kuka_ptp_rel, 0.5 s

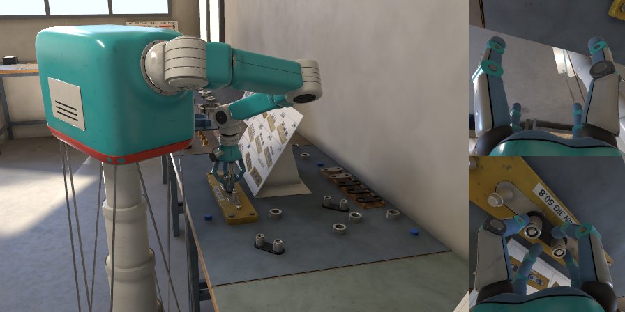R joints 75 32 -101 112 68 -65 40, 316 -96 59, -1 0 -100, 50 87 0, 67, tips 0 -39 123, 18 0 118, 0 41 123, -18 0 118. L joints 68 62 -85 129 -106 74 22, 324 228 142, -1 0 -100, 50 -87 -1, 126, tips 0 73 123, 73 0 123, 0 -73 123, -73 0 123. Torso joints 588. Base. Camera -523 -1038 597, 64 69 -34, 74 -68 -1

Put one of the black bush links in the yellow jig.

R: PTP_REL {A1 -1.23, A2 -0.66, A3 -0.71, A4 -1.37, A5 -1.24, A6 0.72, A7 -0.25}
R: GRIP(52.3)
